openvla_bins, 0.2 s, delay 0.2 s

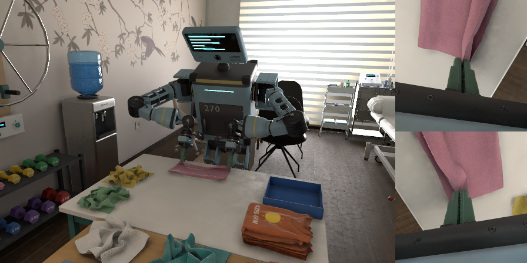R -81 152 1540, -15 98 -13, -33 -17 -93, 2. L 162 179 1467, -16 98 -12, 31 17 94, 2. Base. Camera 1420, 2 -96 -28

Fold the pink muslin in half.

128 130 128 127 128 128 0 128 130 129 127 128 128 13 128 128 128
